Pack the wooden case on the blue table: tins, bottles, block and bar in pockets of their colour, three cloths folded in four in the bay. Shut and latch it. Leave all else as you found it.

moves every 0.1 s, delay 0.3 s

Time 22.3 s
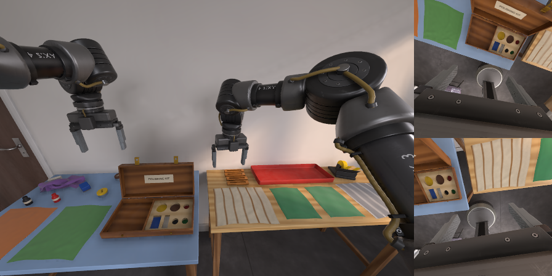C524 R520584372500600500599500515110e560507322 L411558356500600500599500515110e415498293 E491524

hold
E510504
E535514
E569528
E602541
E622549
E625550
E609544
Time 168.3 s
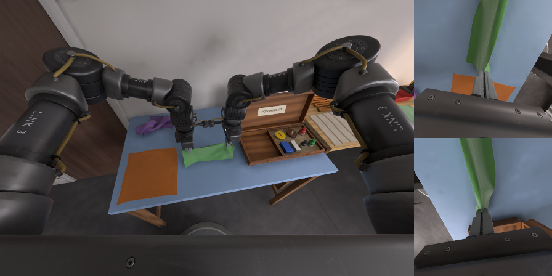C552 R522638351500600500482500598002e573539332 L476638343500600500518500402002e422544332 E500552

R499490511e496494499 L497490511
R499492509 L498493509
R500494506 L498494506
L499497503500500501500
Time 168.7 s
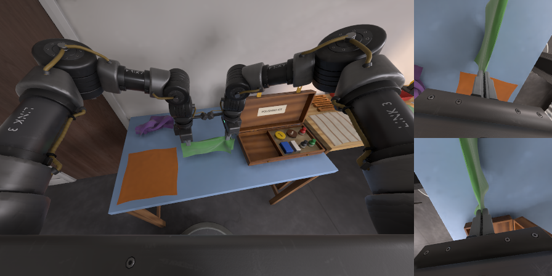C552 R521632357500600499482501598002e570534331 L475632348501600500518500402002e421539331 E500552

hold
R501500500
hold
R500500500
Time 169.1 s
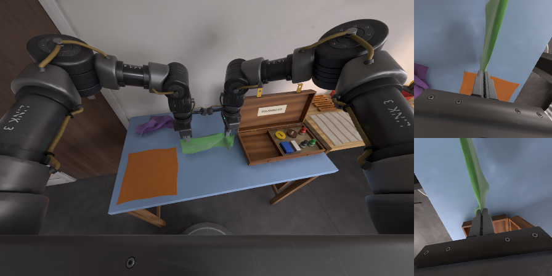C552 R521630359500600499482500598002e569533331 L475630350500600500518500402002e422538331 E500552

hold
hold
hold
hold
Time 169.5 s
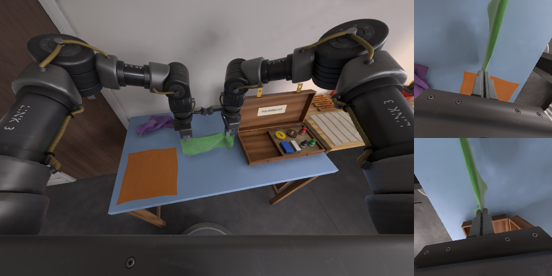C552 R521630359500600499482500598002e569533331 L475630350500600500518500402002e422538331 E500552

hold
hold
hold
hold
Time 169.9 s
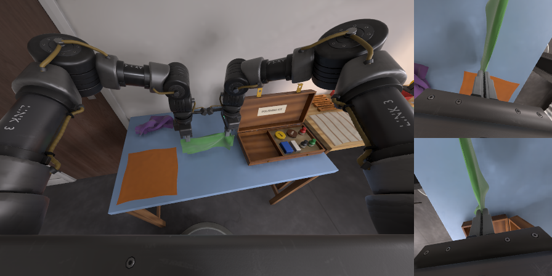C552 R521630359500600500482500598002e569533331 L475630350500600500518500402002e422538331 E500552

hold
hold
hold
hold
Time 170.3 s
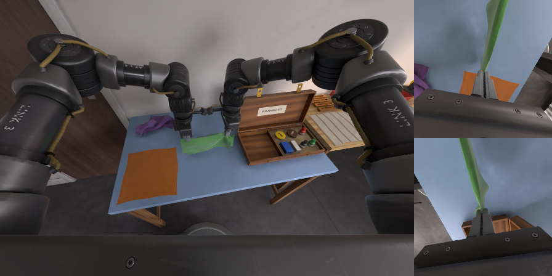C552 R521630359500600500482500598002e569533331 L475630350500600500518500402002e422538331 E500552

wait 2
R501503499501500500500 L499503498
R501506497 L499506497501500500500
R501511495502500500500 L500511495502500501500
R502513494503500500500 L500513494503500501500
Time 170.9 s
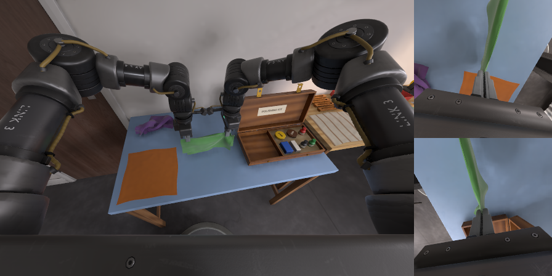C552 R521630359500600500482500598002e569533331 L475630350500600500518500402002e422538331 E500552

R502514493503500500500 L501515492
R503514491503500500500 L501515491503500501500
R503514490504500501500 L501514490504500501500
R503513489506500501500 L502513489506500501500
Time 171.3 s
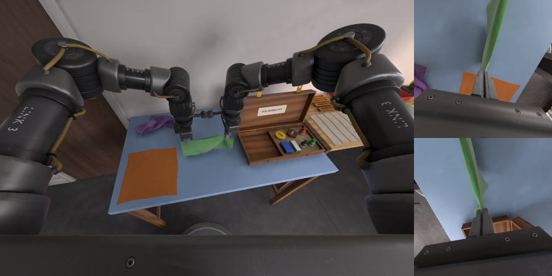C552 R521634357499600503482497598002e571536332 L475634349500600503518503402002e422541332 E500552

R503512488506500501500 L502512487506500501500
R503511486506500501500 L502512486506500501500
R503511486506500501500 L502511486506500501500
R503511486507500501500 L502511486506500502500
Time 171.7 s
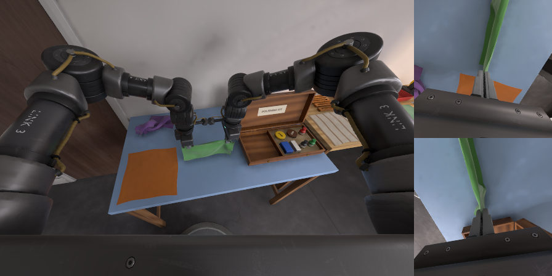C552 R522638354498600507482493598002e573538332 L476638346499600507518508402002e422544332 E500552

R503511486507501501500 L502511485506500502500
R503511486506501501500 L502511486506500502500e515505501
R503511486506500501500 L502511487507500501500e516505501
R503512487507500501500 L502512487507500501500e521501501
